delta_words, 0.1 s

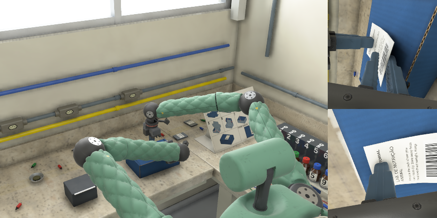R -57 1029 1622, 0 100 0, 52 1 -85, 0. L -9 1020 1550, -45 47 76, 25 88 -40, 13. Base. Camera 1121, 0 45 89, 100 -1 0

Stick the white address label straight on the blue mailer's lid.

R down 6 tipaway 0 L near 1 tipaway 0
